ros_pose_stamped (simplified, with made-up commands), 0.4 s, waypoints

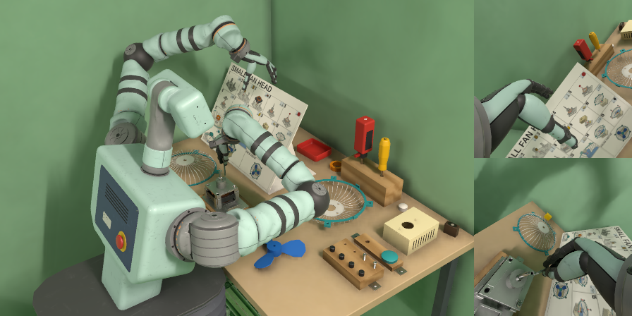R 379 162 137, 0 0 -100, 18 98 0, 0, tips 13 32 105, 20 44 106, 5 46 106. L 554 223 313, 0 0 -100, -99 17 0, 81, tips 13 10 103, 18 -89 104, 3 -90 105. Base. Camera -285 -1022 1006, 43 72 -54, 84 -54 -5
right_pose: {position: {x: 0.3789, y: 0.1621, z: 0.1370}, orientation: {x: -0.090, y: -0.996, z: -0.001, w: 0.001}}
right_gripper: {position: 0.0003}
right_thumb: {thumb_x: 0.0126, thumb_y: 0.0321, thumb_z: 0.1049}
right_index: {index_x: 0.0202, index_y: 0.0443, index_z: 0.1059}
right_middle: {middle_x: 0.0052, middle_y: 0.0456, middle_z: 0.1057}
left_pose: {position: {x: 0.5535, y: 0.2230, z: 0.3127}, orientation: {x: -0.644, y: 0.765, z: -0.003, w: 0.000}}
left_gripper: {position: 0.0806}
left_thumb: {thumb_x: 0.0127, thumb_y: 0.0103, thumb_z: 0.1033}
left_index: {index_x: 0.0178, index_y: -0.0890, index_z: 0.1043}
left_middle: {middle_x: 0.0034, middle_y: -0.0895, middle_z: 0.1053}
base: {forward: 0.0000, left: 0.0000, turn_left: 0.000}

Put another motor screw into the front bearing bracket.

right_pose: {position: {x: 0.3774, y: 0.1681, z: 0.1284}, orientation: {x: -0.090, y: -0.996, z: -0.006, w: 0.001}}
right_gripper: {position: 0.0000}
right_thumb: {thumb_x: 0.0124, thumb_y: 0.0373, thumb_z: 0.1035}
right_index: {index_x: 0.0193, index_y: 0.0415, index_z: 0.1049}
right_middle: {middle_x: 0.0051, middle_y: 0.0425, middle_z: 0.1044}
left_pose: {position: {x: 0.5539, y: 0.2219, z: 0.3124}, orientation: {x: -0.644, y: 0.765, z: -0.002, w: 0.000}}
base: {forward: 0.0001, left: -0.0001, turn_left: 0.001}
